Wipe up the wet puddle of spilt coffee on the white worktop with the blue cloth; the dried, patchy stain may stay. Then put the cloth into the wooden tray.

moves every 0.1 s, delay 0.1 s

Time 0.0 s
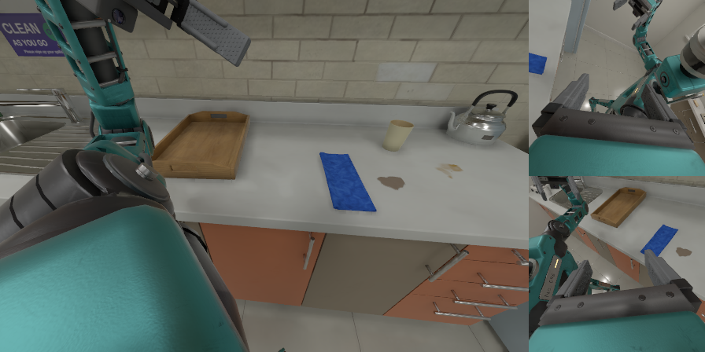C538 R568503268441549564575504566094e614537193 L491500295579542456472461412094e428545337

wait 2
L502500502
L504499504498499500500
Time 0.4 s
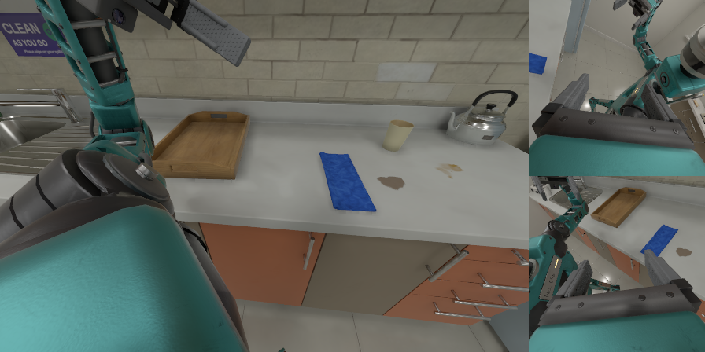C538 R568503268441549564575504566094e614537193 L491500295579542456472461412094e428545337

L507499507497498501500
L510499510496497501500e504501502
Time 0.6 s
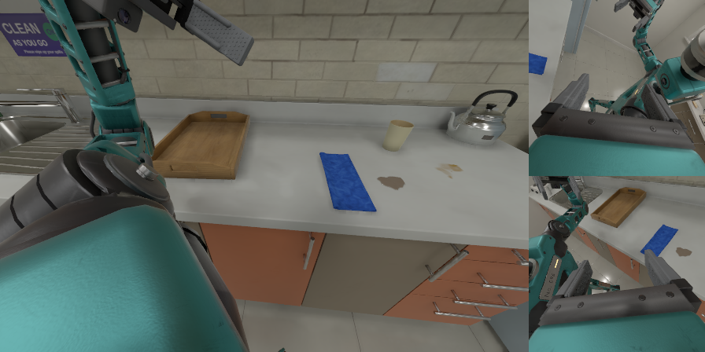C538 R568503268441549564575504566094e614537193 L493500297580541456473459413094e428545337

L512499513495497501500e507501503
L515499515495496501500e506502503
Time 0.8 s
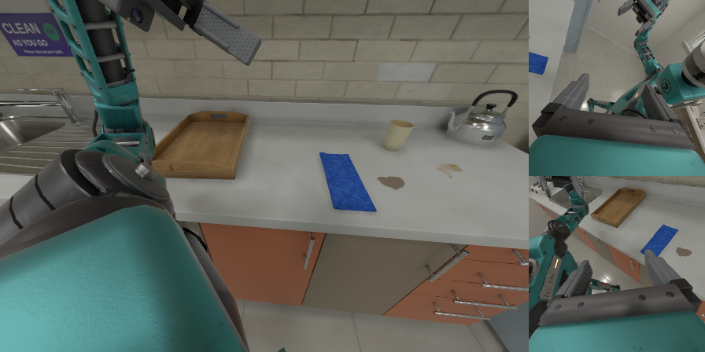C538 R568503268441549564575504566094e614537193 L495499299580540456476455414094e429546338

L518500518494495501500e507502503
L521501520493494502500e509503504
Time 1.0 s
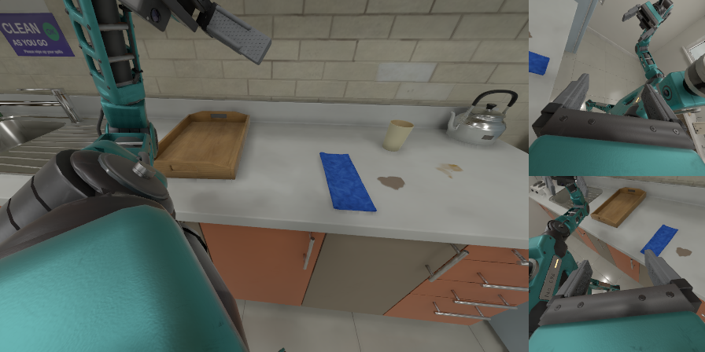C538 R568503268441549564575504566094e614537194 L499499303581539457479451415094e431546339

L524503523493494503500e509502504
L527505524493493503500e509503504
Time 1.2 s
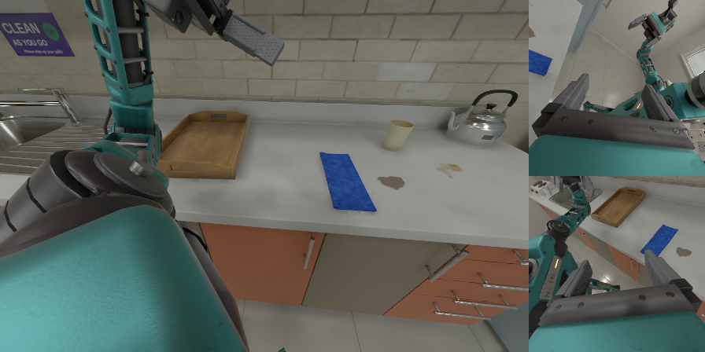C538 R568503268441549564575504566094e614537193 L504500308582539459484446417094e433547339

L529509525493492504500e510502504
L532512527493492505500e512503505
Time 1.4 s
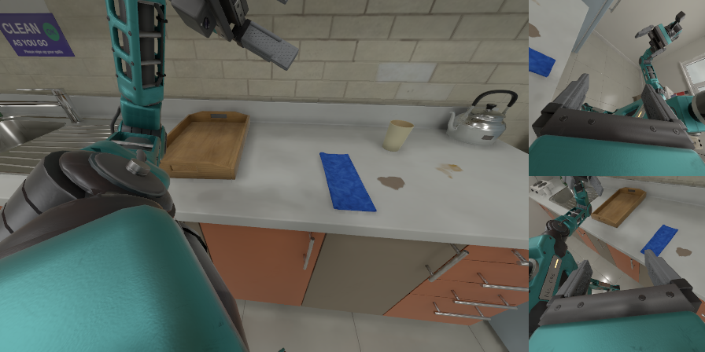C538 R568503268441549564575504566094e614537193 L511502314583539461491441420094e435547340

L534515527493491505500e514504505
L536518528494491506500e513502505
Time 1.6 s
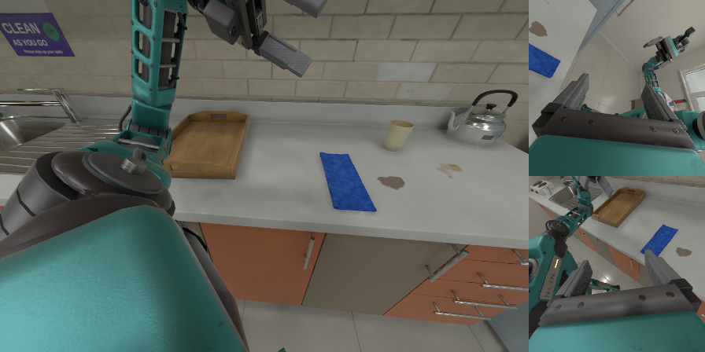C538 R568503268441549564575504566094e614537193 L518505320584541464498436423094e438548342

L537522527495491507500e514500505
L537527527496490508500e513501504
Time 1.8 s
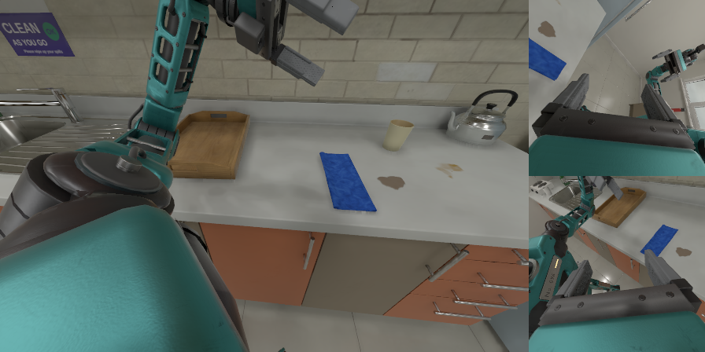C538 R568503268441549564575504566094e614537194 L527510326584544468507433426094e441548343

L538531526497490509500e513500504
L537534524499490509500e516498505
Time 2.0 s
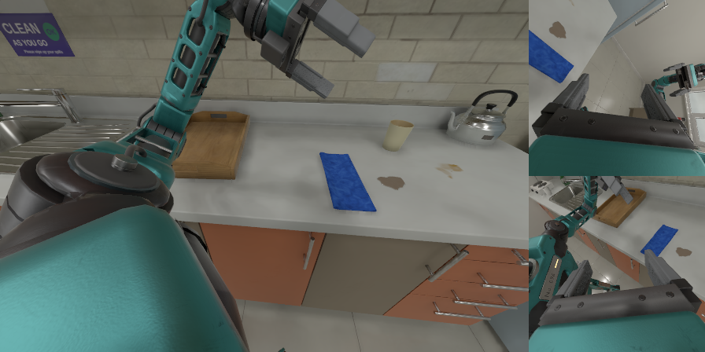C538 R568504268441549564575504566094e614537193 L537519333582550474519432429094e444548344

L536538523500490510500e516500505
L534540522501490510500e514498504
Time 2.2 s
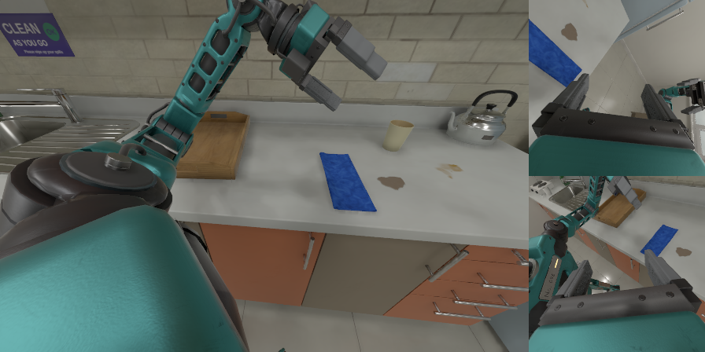C538 R568503268441549564575504566094e614537194 L545527338580557480530435431094e448548345

L531542521503490510500e513497503
L528543520505491511500e514498503
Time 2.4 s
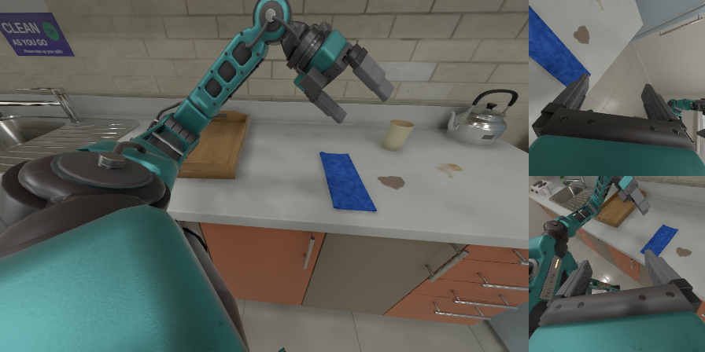C538 R568503268441549564575504566094e614537193 L550534342577562486537438431094e451547346

L525543519506492511500e514497503
L522543518508492510500e513495503
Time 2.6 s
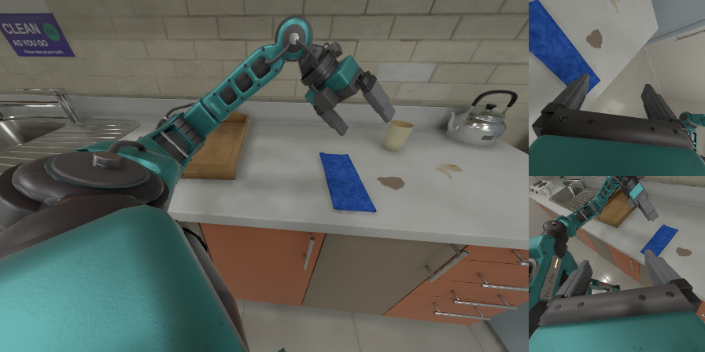C538 R568504268441549564575504566094e614537193 L556544346572569493546444431094e455547346

L518542518509493510500e512495503
L514540518510494510500e512494503
